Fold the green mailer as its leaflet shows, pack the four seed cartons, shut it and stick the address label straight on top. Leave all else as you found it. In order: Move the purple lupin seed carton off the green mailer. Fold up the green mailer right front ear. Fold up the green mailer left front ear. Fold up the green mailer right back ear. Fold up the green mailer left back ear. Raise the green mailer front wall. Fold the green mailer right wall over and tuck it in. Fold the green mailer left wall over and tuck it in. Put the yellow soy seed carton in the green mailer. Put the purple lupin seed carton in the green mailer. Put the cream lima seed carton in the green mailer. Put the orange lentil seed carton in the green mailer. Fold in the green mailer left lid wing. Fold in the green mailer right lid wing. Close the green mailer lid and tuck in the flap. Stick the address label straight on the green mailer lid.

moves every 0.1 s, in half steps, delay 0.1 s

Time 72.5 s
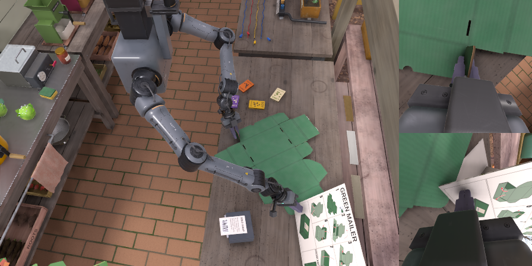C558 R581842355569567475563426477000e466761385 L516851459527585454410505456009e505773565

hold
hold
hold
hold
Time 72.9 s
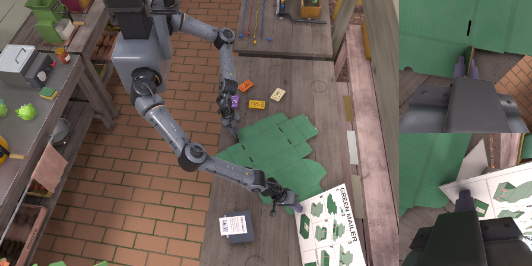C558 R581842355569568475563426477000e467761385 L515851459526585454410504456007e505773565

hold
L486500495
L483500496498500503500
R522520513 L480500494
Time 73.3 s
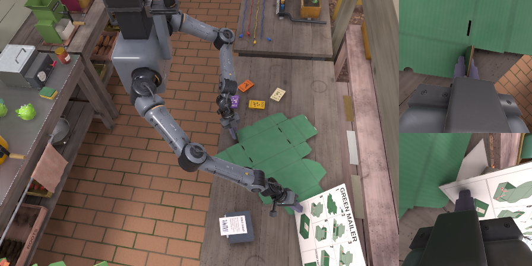C558 R581842355569568475563426477000e467761385 L514851458526585454410503456007e505774565

L476500493497500505500
R522518513 L474500492497498505500
L471500492
L470498491497500505500
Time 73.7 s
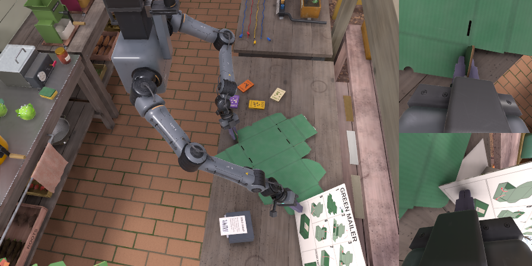C558 R581842355569568475564426477000e467761385 L513851458527585454411504454007e504774564

R501500503500500500500 L502500504500500500500
hold
L507500505
hold
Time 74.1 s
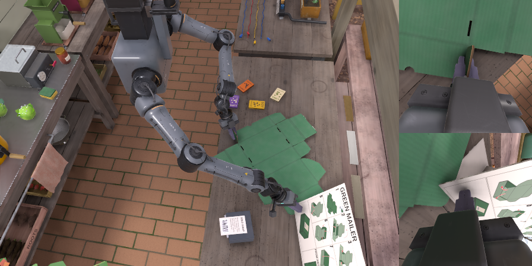C558 R581842355569568475564427477000e466760384 L513851458528585455411505454007e504775563

hold
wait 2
R501500506 L497500501 B501500499
R499500509 L493500503 B504500497
R498500513500498500500 L491500506498498499500 B506500496
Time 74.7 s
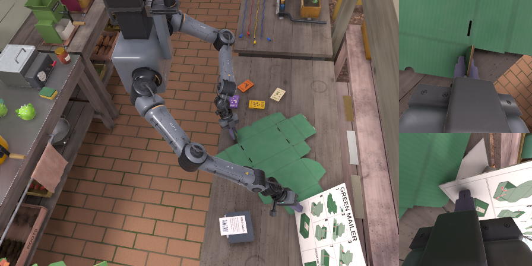C558 R581842355569568474564427477000e466760384 L513851458528585455411505454007e504775563

R498500513500496500500 L490500508498496499500 B508500495
R497500515 L489500509 B508500495
R496500512 L490500508 B507500495
R499500509 L492500504 B505500497
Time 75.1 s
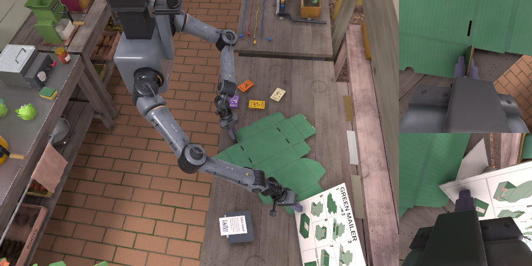C558 R581842355569568474564427477000e466760382 L513851458528585455411505454007e508776563

hold
hold
hold
R500500500 L500500500500500500500
hold
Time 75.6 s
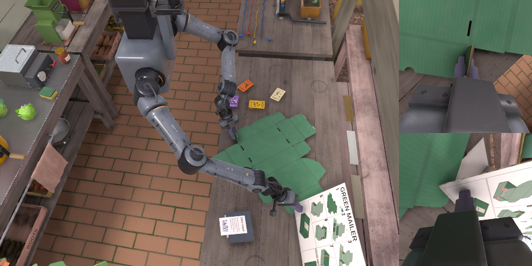C558 R581842355569568474564427477000e466760381 L513851458528585455411505454007e509776563

hold
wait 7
L500500500500500500500
hold
hold
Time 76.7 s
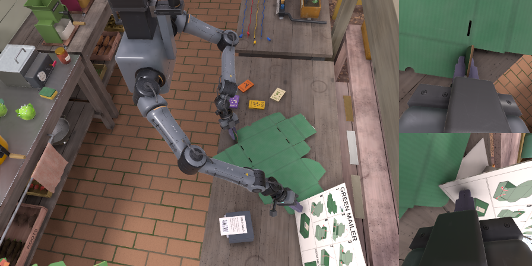C558 R581842355569568474564427477000e466760381 L513851458528585456411505455007e509776563

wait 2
R500500500
hold
Re498504496 L500498500e502506504
Le503510502
R500498500e495508494 Le503512502
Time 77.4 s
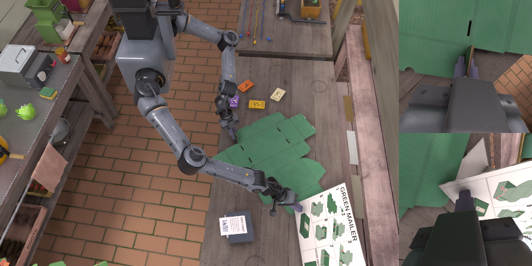C558 R581842355569568474564426477000e466760381 L513851458527585456411505455007e509776562

Re495510494 Le503512502
Re494512491 Le506514502
Re492514490 Le506518502
Re492516490 Le506520502
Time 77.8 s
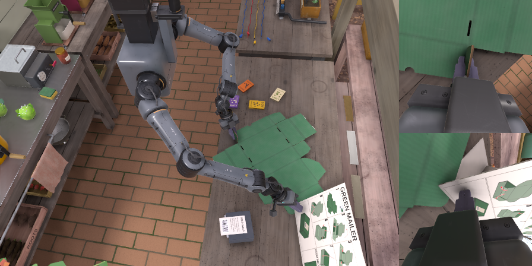C558 R581842355569568474564427477000e465762379 L513851458527586456411505455007e510779562

Re492518490 Le507520500
Re491520492 Le507522500
Re491520492 Le506522499
Re493520493 Le507522497
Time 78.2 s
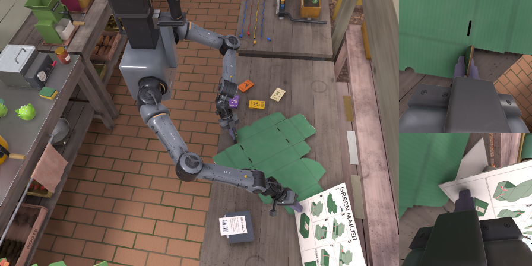C558 R581842355569568474564427477000e463766377 L513851458527586456411505455007e512784562

Re493522493 Le507522497
Re493524493 Le507522497
Re493524493 Le507522497
Re495524494 Le507522497
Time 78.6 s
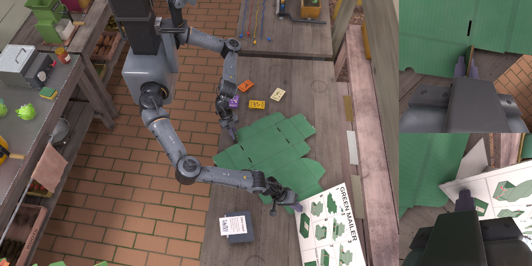C558 R581842355569568474564426477000e461771375 L513851458527586456411505455007e513788561

Re495524494 Le507520497
Re495524497 Le507520497
Re495524497 Le505518496
Re495522497 Le505516496
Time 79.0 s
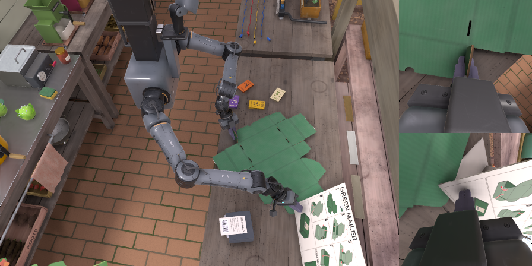C558 R581842355569568474564426477000e460777374 L513851458527586456411505455007e515793560

Re497522498 Le505516496
Re497524498 Le505516496
Re497524498 Le505516496
Re498524499 Le505518496
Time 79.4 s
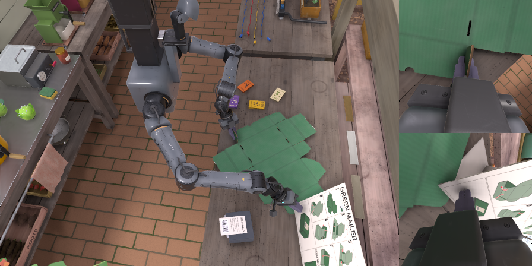C558 R581842355569568474564427477000e459782373 L513851458527586456411505455007e516796558

R502502501e498520499 Le504516498
Re500514500 Le503510499
hold
Re500508500 L500502500e502506501
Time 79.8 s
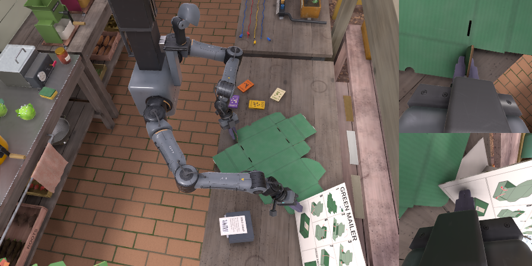C558 R581842355569568474564427477000e458786373 L513851458527586456411505455007e516799557

R500502500
hold
hold
hold
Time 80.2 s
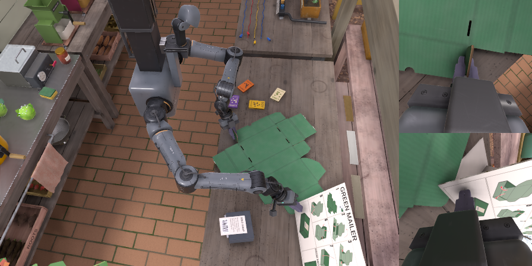C558 R581842355569568474564426477000e458787373 L513851458527585456411505455007e517799557

hold
R500500500498500496500 L500500500498500499510
R498500499497500491500 L500500500498500499508
R497500501496500488500 L501500498499500502500
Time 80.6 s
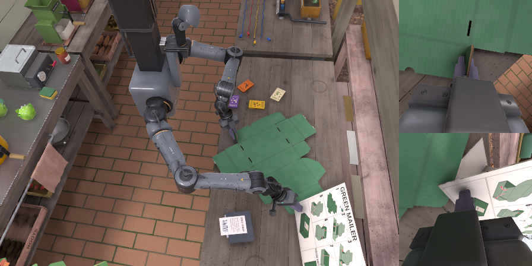C558 R581842355570566474562425477000e458787373 L513851458528585456411505455007e517800557

R497500501496498485500 L501500498498500503500e503488509
R497500501494498484500 L503498499493500510500e506480523
R496500499493500483500 L503498499492500519500e507482532
R497500501493500483500 L503498499489500526500e505492538
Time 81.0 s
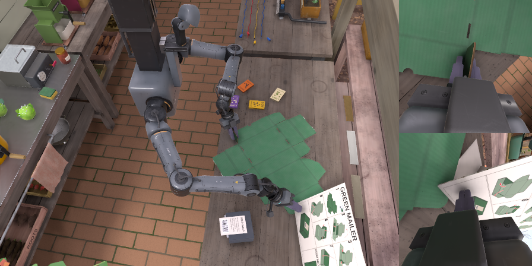C558 R580842355577557472553418481000e452789370 L513851458522586453411499455015e517797559

R497498501496498485500 L504494498486502531500
R498498499498498489500 L506496499484502533500
R500500500497500493500 L507498500483500535500
L506498502483500535500
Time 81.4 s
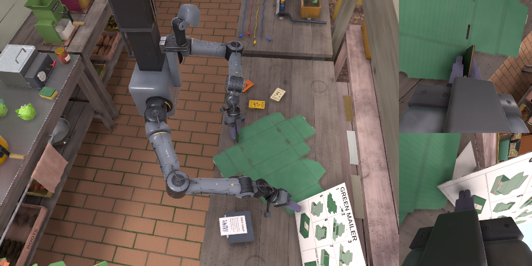C558 R580842355583548470545412484000e448791369 L514850458502583444414473457015e518799568

L507500505483500532500
L507500505484500530500
L506500502485502529485
L504500501488500524500
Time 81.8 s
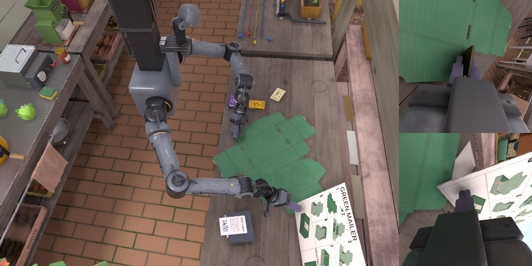C558 R580842355583547470544412484000e448791369 L516849458483574435424448462015e516807575

L503500502491500516500
R501502498 L502500501
R503502499
R504504501 L498500499500500500500
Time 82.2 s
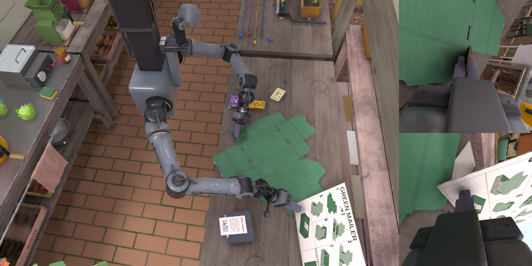C558 R580842355583547470544412484000e448791369 L516849459475568431429439465007e515811578

R506504499
R506504502
R507502505 L498500499
R508502503 L497500498
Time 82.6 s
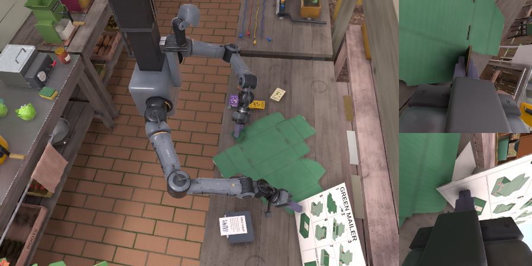C558 R581843355583547470544412484000e449791369 L516850459476568431429439465007e515811577

R513504506 L495500497
R518506510 L493500495
R524508512 L490500493
R531510514 L488500489499500502500
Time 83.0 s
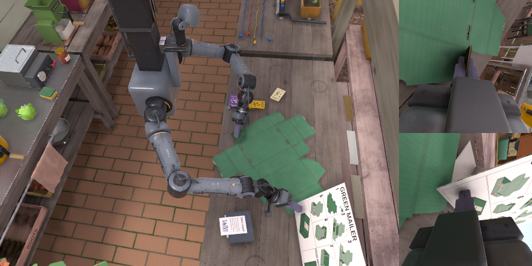C558 R581843355583547469544412484000e450791369 L516850458476569431429440464007e515811577

R539510517 L485500487498496503500
R548510521 L480500484498494503500
R556510524 L476500478498492503500
R509496501500500500500 L510500502500502500500 B500500500
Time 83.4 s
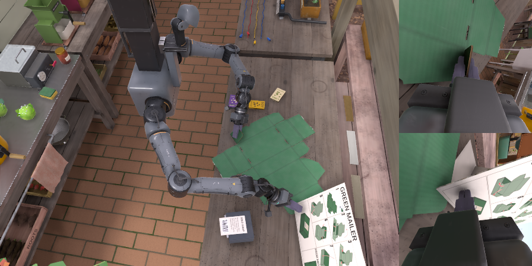C558 R581843355582548468545412484000e451792370 L514849457480569431430441461009e515811577

L515500506
hold
hold
hold
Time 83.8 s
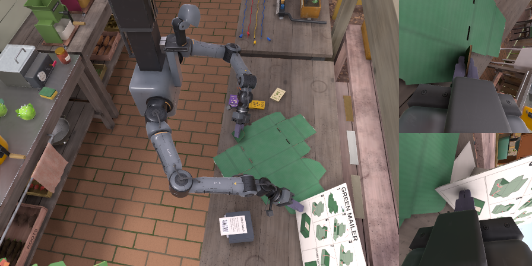C558 R582842355582548468545412484000e451792370 L517849458479570431429441462007e515811577

hold
hold
R503504502 L497500501499500502500
R506504502 L496500499
R511506505 L492500497498502503500
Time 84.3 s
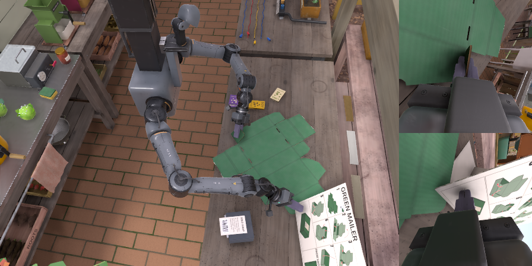C558 R582842355582547468545412484000e451792370 L516849458479569431429440462007e515811577

R515506506 L491502496
R519508508 L489502495498504506500
R523510509 L486500493
R525510510 L486500493
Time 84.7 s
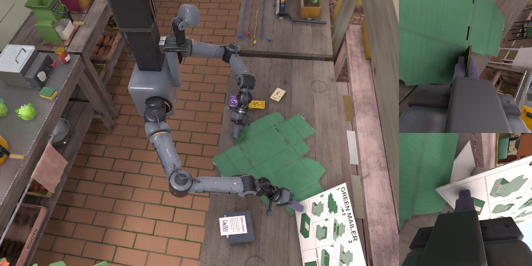C558 R582842355582548467545412484000e451792370 L515849457478568430430439463007e514811577

L486500493499502504500
R525510510501498498500 L486500493
L486500493
L487502494
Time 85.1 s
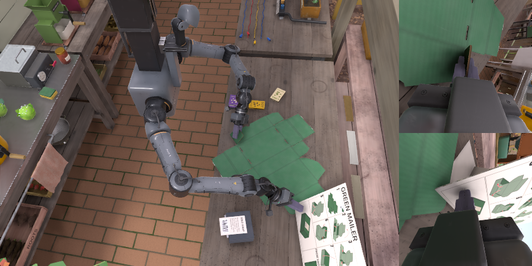C558 R582842355582547467545412484000e451792370 L514849457478568431430439463008e514812576

L487502494
L487502494499500504500
L486502493
L486500493
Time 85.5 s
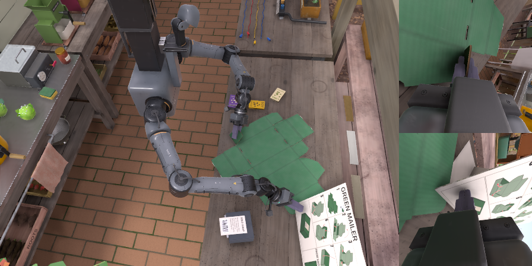C558 R582842355582547467545412484000e451792370 L513849456478568430430439462008e514812576

L486500493
L486502493498500506500
L486502493
L486500493
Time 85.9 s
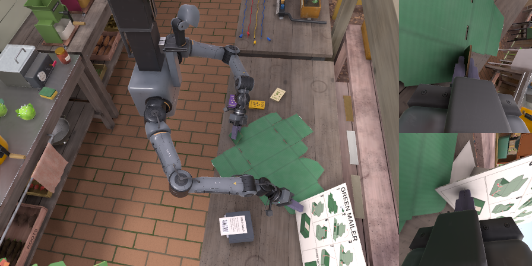C558 R582842355582547467545412484000e451792370 L512849456479568430431439461008e514812576

L486500493
L486500493
L486500493498500503500
L486500493
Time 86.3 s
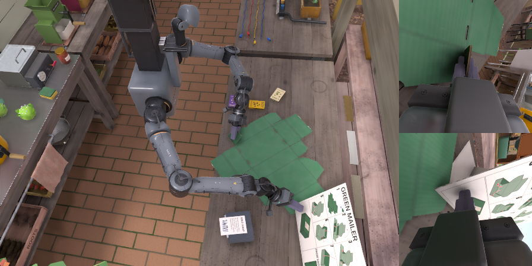C558 R582842355582547467545412484000e451792370 L512849455479568430431439461008e514813576

L486500493
L486500493499500504500
L486500493
L484500491
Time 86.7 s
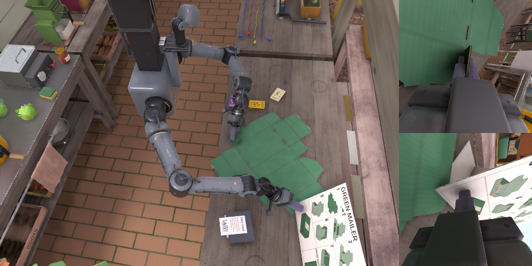C558 R582842355582547467545412484000e451792370 L511849454480568430431439460008e514813575

hold
L486500493
L486500493499500504500
L484500491
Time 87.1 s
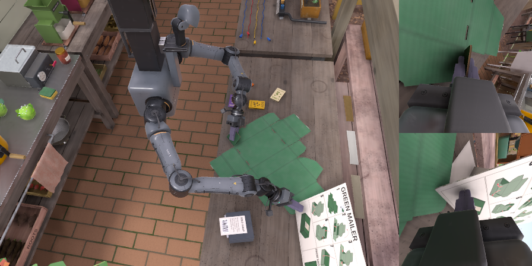C558 R582842355582547467545412484000e451792370 L510849454481568430431439460008e514813575

L484500491
L484500491
L486500493498500506500
L486500493
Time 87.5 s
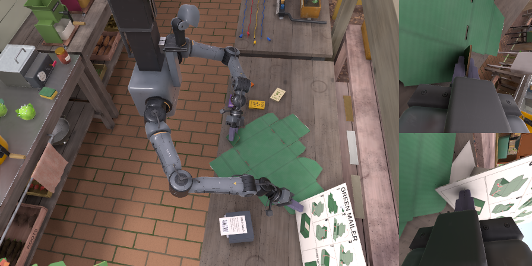C558 R582842355582547467545412484000e451792370 L509849453482569430432440459008e514814574

L486500493
L486500493
L486500493498500503500
L486500493
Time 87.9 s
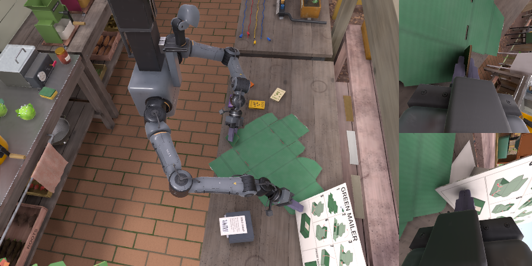C558 R582842355582547467545412484000e451792370 L508849452482569430432439458008e514814574

L486500493498500506500
L486500493
L484500491
hold
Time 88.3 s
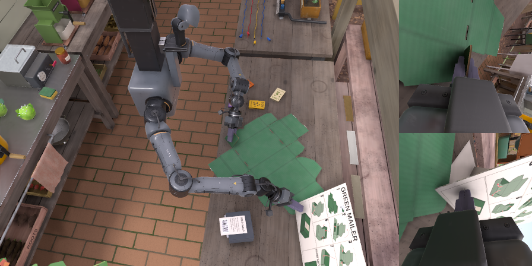C558 R582842355582547467545412484000e451792370 L507849452483569429433439458008e514814573

L484500491498500503500
L484500491
L484500491
L484500491498500506500
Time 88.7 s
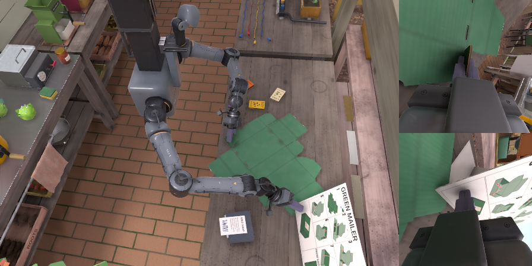C558 R582842355582547467545412484000e451792370 L506849451484569429433440457008e513815573

hold
L484500491
L484500491
L484500491
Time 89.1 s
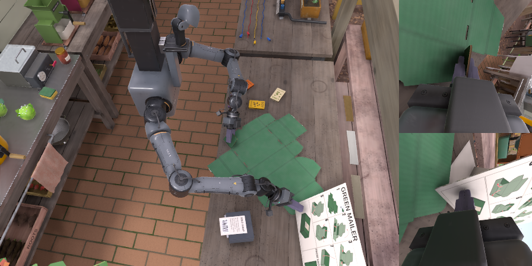C558 R582842355582547467545412484000e451792370 L505849451484569429433440456008e513815572

L484500491498500506500
L484500491
hold
L484500491
